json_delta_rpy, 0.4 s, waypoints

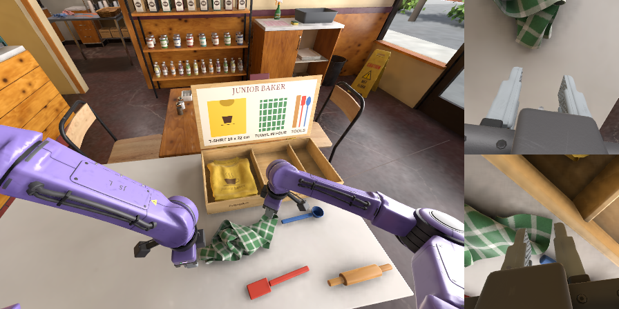R 446 -143 38, 0 0 -100, 88 -47 0, 29. L 282 110 106, 0 0 -100, -99 -15 0, 44. Base. Head 0 46. Camera 131 0 653, 70 0 -72, 0 -100 0

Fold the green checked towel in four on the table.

{"right": {"position": {"x": 1.1, "y": -0.4, "z": -7.9}, "rotation": {"roll": 0.5, "pitch": 0.8, "yaw": -16.4}}, "left": {"position": {"x": 0.0, "y": 0.0, "z": -0.1}, "rotation": {"roll": 0.0, "pitch": -0.2, "yaw": 0.7}}, "base": {"forward": 0.3, "left": 0.0, "turn_left": 0.1}, "head": {"pan": 0.6, "tilt": 0.0}}
